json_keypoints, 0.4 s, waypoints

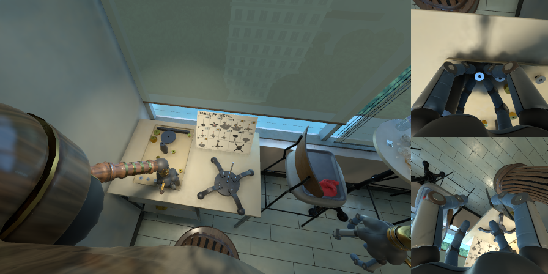R 304 -500 1283, 0 0 -100, 0 100 0, 80, tips 0 -50 179, 50 0 179, 0 50 179, -50 0 179. L 399 377 882, 0 1 -100, -85 53 1, 33, tips 0 27 179, 27 0 178, 0 -26 179, -26 0 179. Base. Camera 100 20 2052, 52 17 -84, 31 -95 0
{"right": {"points": [303.8, -499.8, 1403.5, 303.6, -549.5, 1283.4, 303.7, -449.9, 1283.5], "thumb": [0.0, -49.7, 179.2], "index": [49.5, 0.0, 179.1], "middle": [0.0, 49.5, 179.1], "ring": [-49.5, 0.0, 179.1]}, "left": {"points": [399.1, 376.7, 1002.3, 376.0, 391.4, 882.5, 421.1, 363.5, 882.1], "thumb": [0.0, 26.6, 178.6], "index": [26.6, 0.0, 178.5], "middle": [0.3, -26.1, 178.5], "ring": [-26.3, 0.3, 178.7]}, "base": [0.0, 0.0, 0.000]}

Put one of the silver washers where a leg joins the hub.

{"right": {"points": [304.4, -499.7, 1403.4, 304.2, -549.3, 1283.3, 304.3, -449.8, 1283.4], "thumb": [0.0, -49.6, 179.2], "index": [49.6, 0.0, 179.2], "middle": [0.0, 49.6, 179.2], "ring": [-49.6, 0.0, 179.2]}, "left": {"points": [399.1, 376.4, 1002.0, 379.6, 389.3, 882.2, 418.0, 365.5, 881.9], "thumb": [0.0, 22.4, 178.6], "index": [22.5, 0.0, 178.5], "middle": [0.3, -21.9, 178.5], "ring": [-21.3, 0.4, 178.7]}, "base": [-0.1, 0.0, 0.000]}
